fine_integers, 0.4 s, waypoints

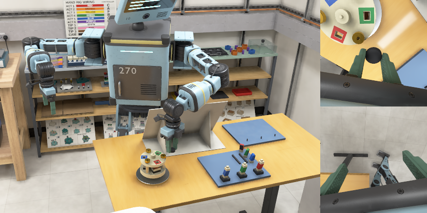R 304 -431 225, 0 -1 -100, -81 -58 1, 110. L 525 202 152, 0 0 -100, -73 68 0, 31. Base. Camera 1931 187 1074, -89 -3 -45, -4 100 2
30437,-43111,22520,27842,-14287,114,11000,52520,20216,15167,-12505,28783,52,3072,0,0,0

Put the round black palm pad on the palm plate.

30385,-43091,22484,27845,-14289,102,11000,53844,12102,15943,-12373,28847,38,2240,16,-15,0
